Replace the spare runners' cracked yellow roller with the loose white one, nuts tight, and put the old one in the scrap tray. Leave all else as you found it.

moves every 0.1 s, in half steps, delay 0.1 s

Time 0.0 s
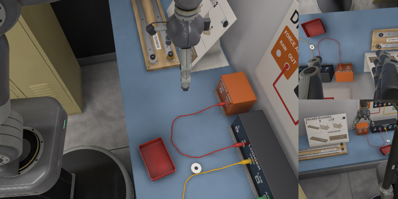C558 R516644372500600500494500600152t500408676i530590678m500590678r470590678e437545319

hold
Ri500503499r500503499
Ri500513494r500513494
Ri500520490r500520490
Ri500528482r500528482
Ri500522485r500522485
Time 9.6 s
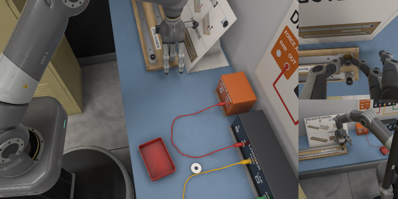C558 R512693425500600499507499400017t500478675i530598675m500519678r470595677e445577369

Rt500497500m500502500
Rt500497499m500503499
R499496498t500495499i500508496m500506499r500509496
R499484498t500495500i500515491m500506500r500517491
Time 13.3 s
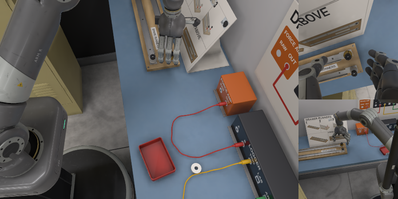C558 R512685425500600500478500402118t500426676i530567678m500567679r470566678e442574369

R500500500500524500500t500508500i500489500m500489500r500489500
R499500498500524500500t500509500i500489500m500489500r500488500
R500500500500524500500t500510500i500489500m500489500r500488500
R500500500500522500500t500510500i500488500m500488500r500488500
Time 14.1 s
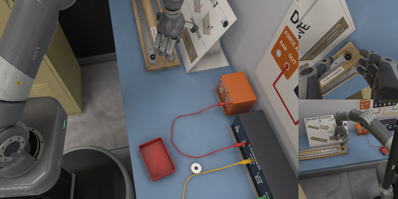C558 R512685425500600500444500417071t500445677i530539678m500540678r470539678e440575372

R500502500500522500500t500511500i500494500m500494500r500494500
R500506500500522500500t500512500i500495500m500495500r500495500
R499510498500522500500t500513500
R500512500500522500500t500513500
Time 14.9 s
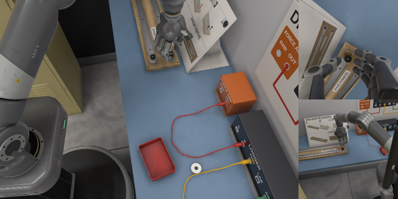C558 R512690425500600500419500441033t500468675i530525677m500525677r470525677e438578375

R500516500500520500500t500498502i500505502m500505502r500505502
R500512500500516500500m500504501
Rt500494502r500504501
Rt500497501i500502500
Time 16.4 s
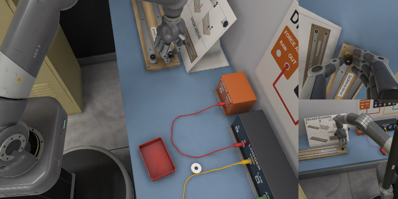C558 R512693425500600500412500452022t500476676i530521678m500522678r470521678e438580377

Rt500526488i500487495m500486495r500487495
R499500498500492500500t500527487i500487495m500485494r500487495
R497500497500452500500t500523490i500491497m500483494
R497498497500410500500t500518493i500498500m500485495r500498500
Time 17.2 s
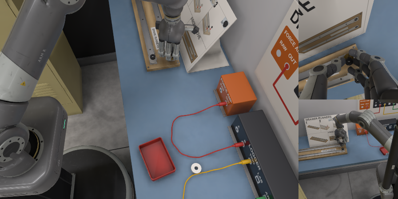C558 R512693426500600500482500402019t500480675i530510675m500523678r470510675e443578372

R500500496500388500500t500503499i500505502m500493498r500505502
R502498495500388500500t500503499m500494498
R503500497501388502500t500503499i500502501m500495499r500503501
R503500497501390502500t500503499i500502500m500494498
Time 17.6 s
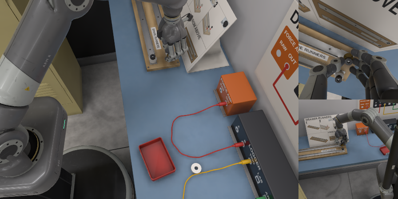C558 R512693426500600500563500422020t500478676i530516677m500522678r470516677e448577366

R504500499500392500500t500504499i500501500r500501500
R502500499500394500500t500505498
R502500499500394500500t500507498i500499500m500494499r500499500
R502500499500394500500t500509497i500498499m500493498r500498499
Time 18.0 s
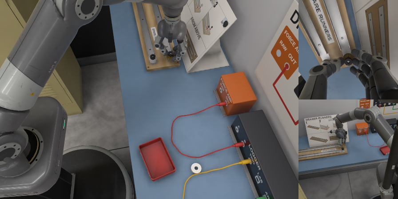C558 R512693426500600500600500494020t500478676i530517677m500521678r470517677e454577361

R502500499500394500500
R502500499500394500500t500508498
R504498500500396500500
R503498501500396500500
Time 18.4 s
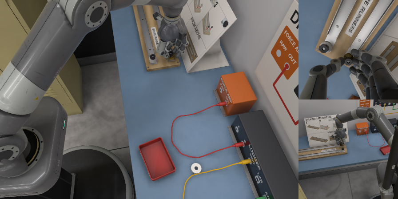C558 R511693425500600500572500569019t500478676i530515676m500521678r470515676e458577357

R503500501500396500500t500507497m500494498
R503500501501394502500i500501500r500501500
R503500501501396502500t500506498i500501501r500501501
R501500502502398499500
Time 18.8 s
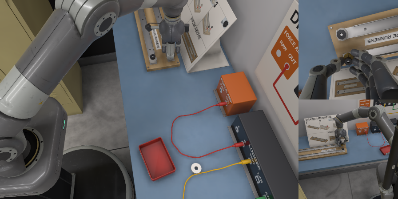C558 R512693425500600500499500600019t500478676i530516676m500521678r470515676e463579353

R501498502502398499500t500509497i500499500m500493498r500499500
R501498502500400500500
R501500502500400500500t500508497
R499500503500400500500t500507498m500493498
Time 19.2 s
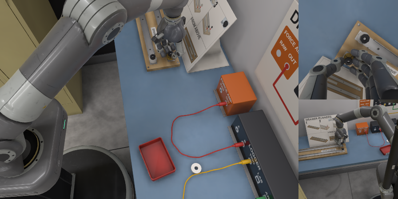C558 R512693425500600500429500571019t500479676i530515677m500521678r470515677e466580349

R498500501500400500500t500505498i500501500m500494498r500501500
R498500501500400500500e519514484
R498500501500400500500t500504499e532526472
R498500501500398500500t500505498e547544457
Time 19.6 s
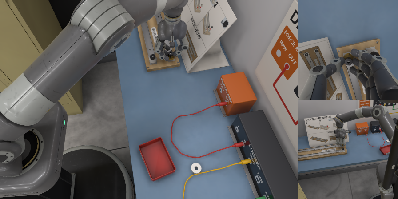C558 R512693425500600500400500501020t500478676i530516677m500521678r470516677e470583346

R497500499500396500500t500508498i500499500m500493498r500499500e554560452
R499500498500424500500t500509497e540550465
R500500500500468500500m500493498
hold
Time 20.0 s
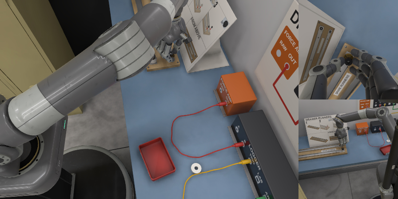C558 R512693425500600500419500441019t500478676i530515677m500521678r470515677e480593337

R497500499500500500500t500506498m500493498
Rt500505498i500501500m500494498r500501500
R497500499500502500500t500502499m500497499
R497500499500504500500t500501500i500501500m500501500r500501500
R499500498500506500500t500499500i500501500m500502500r500501500
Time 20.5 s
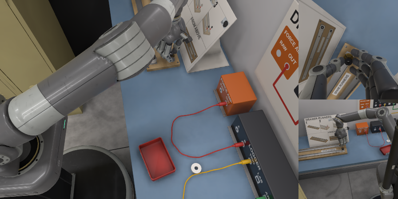C558 R512693425500600500420500441020t500478676i530516677m500521678r470516677e480594337

R499500498500510500500t500498500i500503500m500503500r500503500
R497500499500536500500t500496500i500504500m500504500r500504500e489484511
R497500499500576500500t500494500i500508501m500505500r500508501e465456531
R498500501500598500500t500494500i500508501m500503500r500508501e446440548
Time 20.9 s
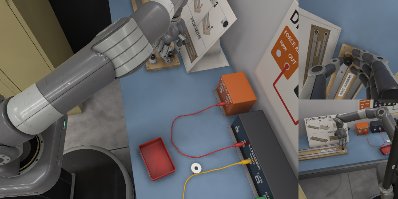C558 R511693425500600500408500460027t500474676i530519677m500525678r470519677e479592338

R501496502500602500500t500496500e449452544
R503496501500600500500t500499500i500504501r500504501
R502498499500600500500
R500500500500600500500
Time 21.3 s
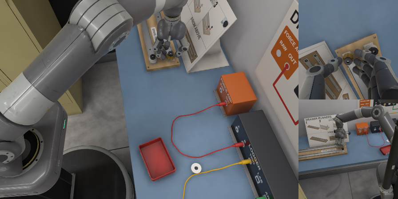C558 R511693425500600500407500536034t500470676i530526678m500527679r470526678e469583346

R500500500500600500500r500501500
R500498500500600500500
R502498499500600500500
R500500500500600500500
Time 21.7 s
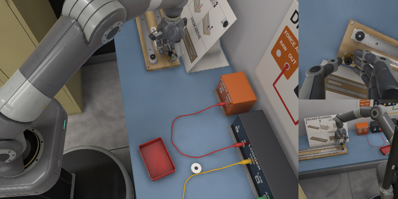C558 R512693425500600500459500591033t500470676i530526678m500527679r470527678e466580349

R500500500500602500500
R500500500500604500500
R499500498500606500500
R499500498500606500500
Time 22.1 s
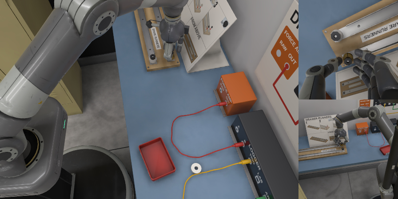C558 R512693425500600500538500593033t500470676i530526678m500527679r470527678e462579353

R500500500500604500500
R500498500500604500500
R499498498500606500500
R499500498500606500500
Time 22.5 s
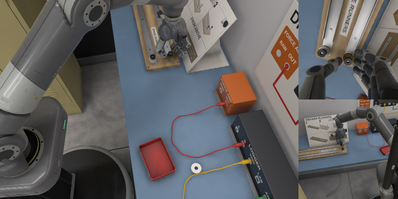C558 R512693425500600500593500536033t500470676i530527678m500527679r470527678e457577358

R500500500500604500500
R500500500500604500500
R499500498500606500500
R499500498499606498500
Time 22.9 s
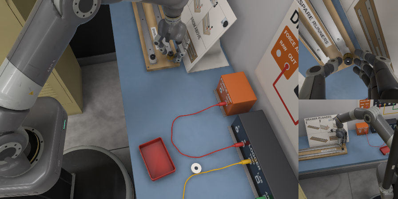C558 R512693425499600500590501456033t500470676i530527678m500527679r470527678e452576362

R500500500499604498500
R500500500500606500500
R499500498500610500500
R499500498500610500500e479504522
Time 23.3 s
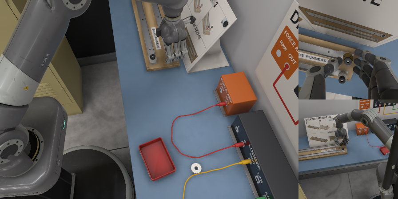C558 R512693425500600500528500404033t500470676i530527678m500527679r470527678e447577367

R498500501500610500500
R500500500500610500500
R498500501500600500500
R498500501500558500500
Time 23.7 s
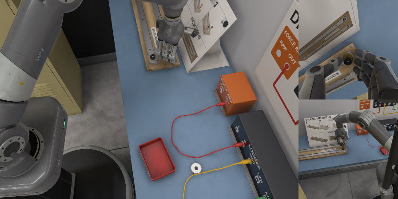C558 R512693425500600500447500415033t500470676i530527678m500527679r470527678e442578372

hold
R501500497498502501500
hold
R500498500
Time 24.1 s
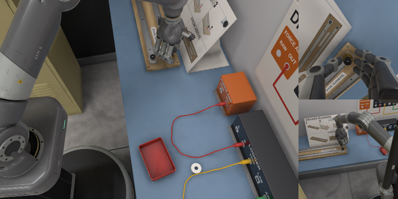C558 R511693425500600500433499426033t500470676i530527678m500527679r470527678e440579374

Rt500506500i500495500m500494500r500495500
R500498500502496499500
R503500501t500506500i500495500m500494500r500495500
R502500499500498500500t500505500i500496500m500496500r500495500
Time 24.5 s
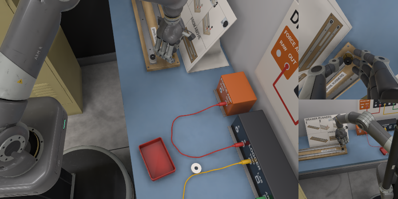C558 R511693425500600500435500424024t500475676i530523678m500522679r470523678e440579374

Rt500509497i500496499m500495498r500496499
R500500500t500517493i500492497m500490496r500492497
Rt500521490i500491496m500488495r500492496
Rt500517493i500494498m500490496r500495498
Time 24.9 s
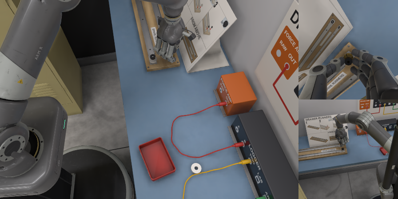C558 R512693426500600500435500424020t500478675i530516677m500522678r470517676e440579374

R499498496500488500500i500496499m500487496r500497499
R499498496500448500500
R499498496500408500500i500499500r500499500
R499498496500390500500t500514495
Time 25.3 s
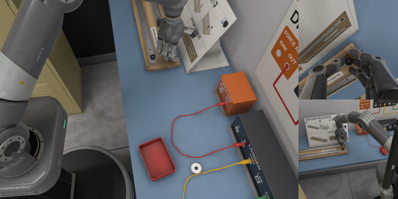C558 R512693426500600500458500409019t500480675i530511675m500522678r470513675e441579373

R500498496500386500500t500513495i500501500
R500498496500388500500t500512496i500501501m500487497r500501501
R502498495502392499500t500511496i500502501m500488497r500502501
R503498497502392499500t500510497
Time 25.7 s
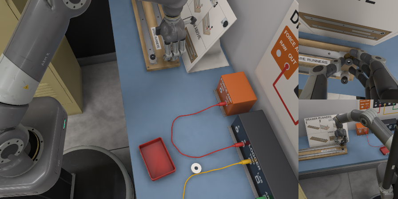C558 R511693426500600500541500409019t500479675i530512675m500522679r470513675e446577368

R503498497500392500500t500509497i500502501m500491497r500502501
R504498499500392500500t500508498i500503501m500492498r500502501
R504498499500392500500t500506498r500503501
R504498499500392500500i500503501m500493498
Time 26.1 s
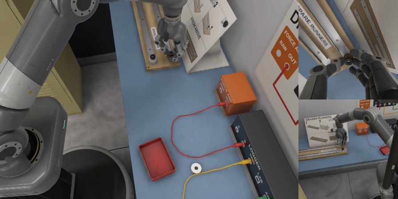C558 R511693426500600500595500468020t500478676i530514676m500522679r470515676e451576363

R504500500500392500500t500505498r500503501
R504498500500394500500
R503498501500392500500t500506498r500501500e530506473
R503500501501392502500t500508497m500493498r500499500
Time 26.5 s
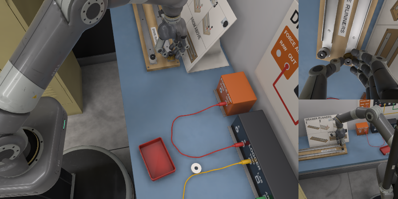C558 R512692426500600499588500547021t500477676i530516677m500521678r470518677e456577359

R502498499501392502500t500509497i500499500
R503498501502394499500t500510496i500499499m500492497
R503498501502396499500i500498499r500498499
R501498502500396500500t500510497
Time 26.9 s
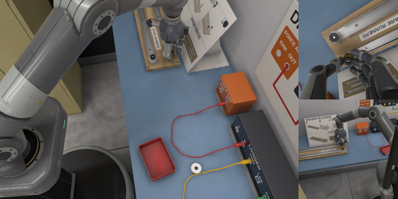C558 R512692425500600500526500597020t500478676i530516677m500521678r470517677e462578353

R501498502500396500500
R501498502500398500500t500511496i500499500m500490497r500499500
R501498502500398500500
R501498502500396500500t500510497m500490497
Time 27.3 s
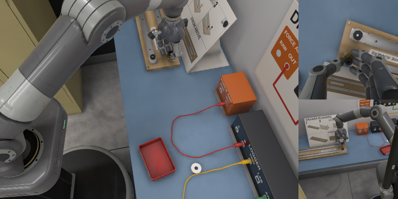C558 R512692425500600500450500587020t500478676i530515676m500522678r470515676e466580350

R499498503500396500500t500509497
R499498503502398499500t500507497i500501500m500491497r500501500
R498498501502398499500t500506498m500492498
R498500501500398500500e530526473
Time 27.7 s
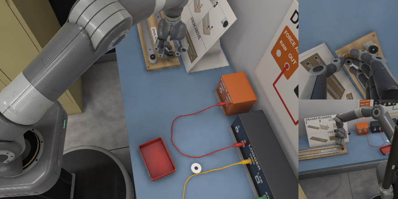C558 R512692425500600500403500525020t500478676i530515676m500522678r470515676e469582346

R498500501500398500500e550548458
R497498499500398500500t500508497e554558452
R499498498500416500500m500492497e544556461
R500500500500456500500
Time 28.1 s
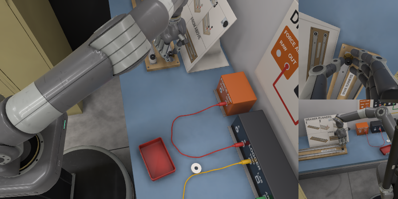C558 R512692425500600500413500450020t500478676i530515676m500521679r470516676e478591338

hold
Rt500509497m500491497
R497498499t500510497i500499500r500499500
Rt500506498m500494498
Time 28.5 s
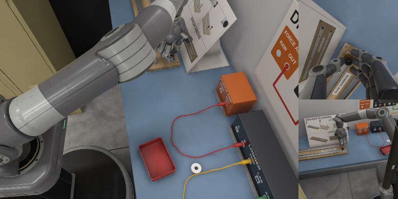C558 R512692425500600500420500440020t500478676i530515676m500521678r470516676e481595336

R497498499500502500500t500501500i500499500m500499500r500499500
R497498499500506500500t500499500i500502500m500501500r500502500
R497500499500510500500t500497500i500504500m500503500r500504500
R498500501500526500500t500497499i500505500m500504499r500505500
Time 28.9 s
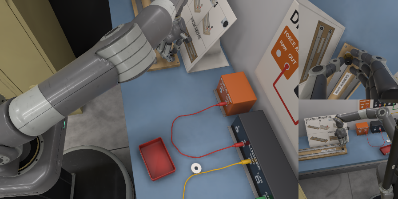C558 R512692425500600500418500443022t500476676i530515676m500522679r470516676e481594336

R498500501500562500500t500495500i500508501m500505500r500507501e473464524
R499500498500592500500t500495500i500508501r500507501e451438544
R500496500500602500500t500497500i500507501m500502500r500506501e447442545
R502496499500600500500r500504501
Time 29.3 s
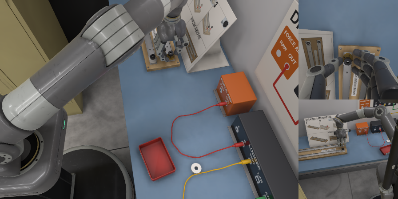C558 R511692425500600500400500492032t500472676i530523677m500527678r470523677e475587341

R503498501500600500500
R500500500500600500500
R500500500500600500500i500501501r500501500
R500500500500598500500
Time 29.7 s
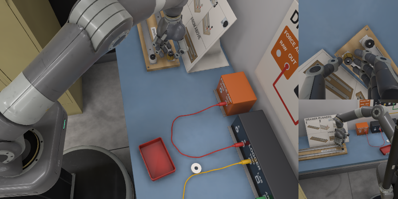C558 R511692425500600500424500565033t500471676i530526677m500527678r470526678e469582346

R502498499500598500500
R500498500500600500500
R500500500500602500500
R500500500500602500500
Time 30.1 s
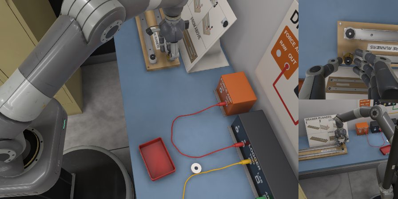C558 R512692426500600500491500600033t500471676i530527678m500527678r470527678e466580350

R500500500500604500500
R499500498500604500500
R499500498500604500500
R502500499500604500500
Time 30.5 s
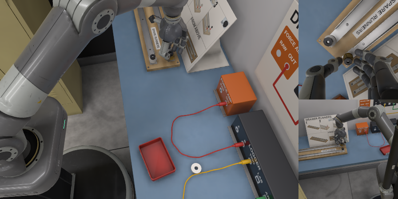C558 R512692425500600500566500576033t500471676i530527678m500527678r470527678e461578354

R502498499500604500500
R500498500500604500500
R497500499500604500500
R499500498500604500500
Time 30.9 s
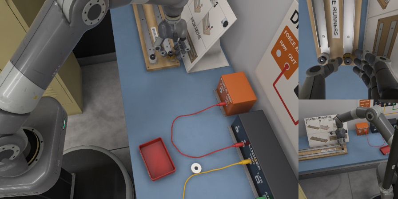C558 R512692425500600500600500504033t500471676i530527678m500527678r470527678e457577358

R499500498500604500500
R500500500500604500500
R500500500500604500500e481500518
R500500500500606500500
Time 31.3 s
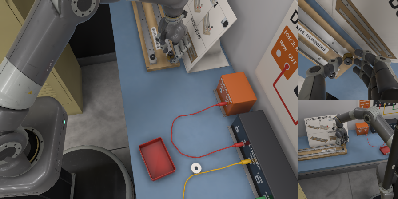C558 R512692425500600500572501431033t500471676i530527678m500527678r470527678e452576363

R499500498500608500500
R497500499499610498500
R498500501497610499500
R498500501500610500500
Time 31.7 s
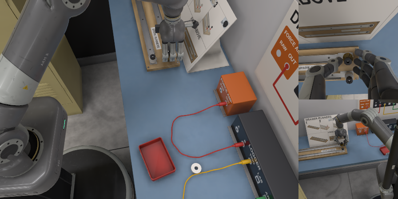C558 R512692425500600500496500400033t500471676i530527678m500527678r470527678e447576367

R500500500500606500500
R499498498500570500500
R500498500500526500500
hold
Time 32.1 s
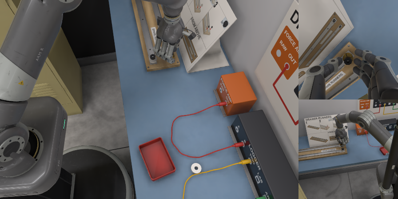C558 R511692425500600500437500422033t500471676i530527678m500527678r470527678e442578372

hold
R500502500500496500500t500502500i500497500m500498500r500498500
R502502499500496500500t500505500i500494500m500495500r500496500
Rr500496500
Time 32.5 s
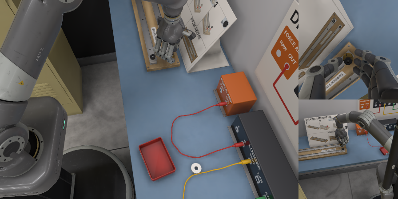C558 R511692425500600500438500422031t500472676i530526678m500526678r470526678e442578372

R500500500500498500500t500505500i500494500m500495500r500496500
Rt500505500m500495500r500496500
Rt500504499i500498499m500498500r500499500
Rt500514494i500493497m500493497r500494498
R499500498500492500500t500523489i500488495m500487495r500489496
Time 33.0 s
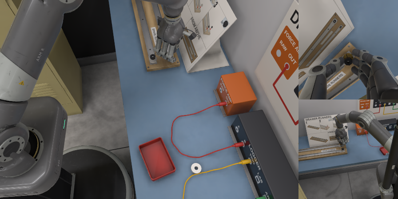C558 R512692425500600500439500421021t500477676i530519678m500522678r470521678e442578372

R499500498500452500500t500522490i500490496
R499498496500410500500i500493498m500486496
R499498496500392500500t500518493i500498500e529492471
R500498494500390500500t500516494i500500501m500486496r500500501
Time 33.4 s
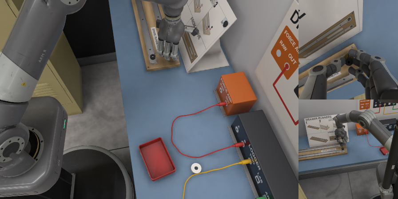C558 R512693426500600500470500405018t500480674i530509674m500522678r470511674e444577370

R500498494500390500500t500514495i500502501m500487496r500502501
R502498495500392500500t500510496i500503501m500490497r500503501
R502498495500392500500t500508497i500504501m500492497r500504501
R502498495500394500500t500506498i500505502m500493498r500505502
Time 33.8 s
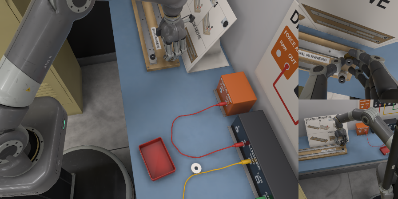C558 R511693426500600500551500414019t500480675i530509675m500522678r470512675e450577365

R505498496500394500500t500506498m500492497
R506500498501392502500t500507498i500502501m500491498r500502501
R504500499501392502500t500508497
R504498499500394500500t500509497i500499500r500499500
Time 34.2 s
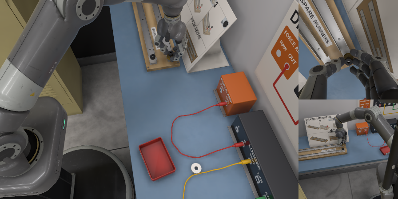C558 R511693426500600500598500479020t500479675i530514676m500522678r470516677e455577360

R504500499500394500500
R504500499500394500500t500508497
R504498500502392499500t500507498i500501500m500493498r500501500
R503500501502392499500t500506498
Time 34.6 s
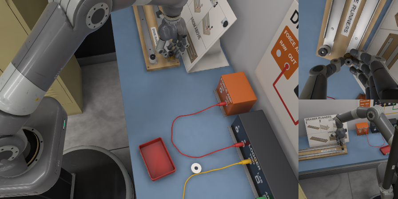C558 R511692425500600499583500556019t500478675i530513676m500521678r470516677e459577356

R503500501500394500500t500505498m500494498r500502500
R503500501500396500500
R503500501500398500500t500506498
R500500500500398500500t500509497i500499500m500493498r500499500e522512480
